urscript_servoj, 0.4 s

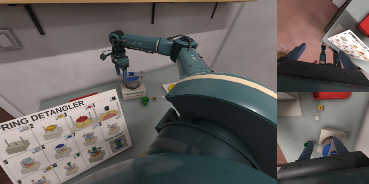R joints 93 63 -91 81 -89 92 -60, 499 -422 207, 0 0 -100, 98 -21 0, 66. L joints 132 42 -112 89 -60 98 -136, 464 230 390, 0 0 -100, 0 -100 0, 110. Torso joints 456. Base. Head -51 41. Camera 82 -65 552, 47 -58 -66, -78 -63 0
servoj([1.6316, 1.1055, -1.5826, 1.4210, -1.5474, 1.6117, -1.0473]) # right
rq_move(102) # right
servoj([2.2971, 0.7278, -1.9558, 1.5572, -1.0483, 1.7063, -2.3806]) # left
rq_move(0) # left
set_torso([0.456])
set_base([0.000, 0.000, 0.0000])
set_head([-0.8928, 0.7235])

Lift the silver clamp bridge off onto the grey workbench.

servoj([1.6504, 1.1084, -1.5582, 1.1320, -1.5682, 1.6559, -0.9214]) # right
set_base([0.000, 0.000, -0.0001])
set_head([-0.8901, 0.7224])
